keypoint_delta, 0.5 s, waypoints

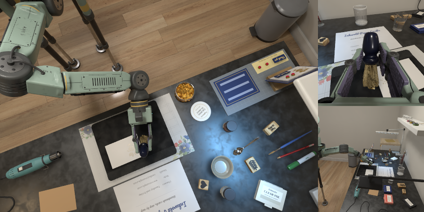R -65 773 34, 8 37 -92, -100 0 -9, 33. Base. Camera 886, -1 97 24, 100 1 0

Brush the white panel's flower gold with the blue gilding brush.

R478542468478502498499502505
